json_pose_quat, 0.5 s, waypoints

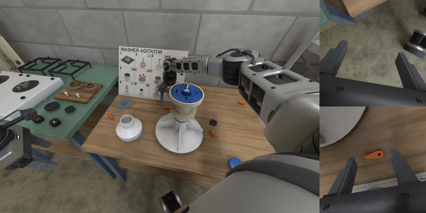R 531 -299 54, -14 11 -98, 64 77 0, 54. L 421 216 132, 6 -25 -97, -97 -24 0, 78. Base. Camera 112 -37 514, 63 -32 -71, -45 -89 0
{"right": {"position": [0.531, -0.299, 0.054], "rotation": [0.084, -0.338, -0.937, -0.028], "gripper": 0.054}, "left": {"position": [0.421, 0.216, 0.132], "rotation": [0.081, 0.780, -0.612, 0.102], "gripper": 0.078}, "base": [0.000, 0.000, 0.000]}

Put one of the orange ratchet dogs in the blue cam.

{"right": {"position": [0.531, -0.301, 0.020], "rotation": [0.084, -0.340, -0.936, -0.028]}, "left": {"rotation": [0.085, 0.778, -0.613, 0.107]}}
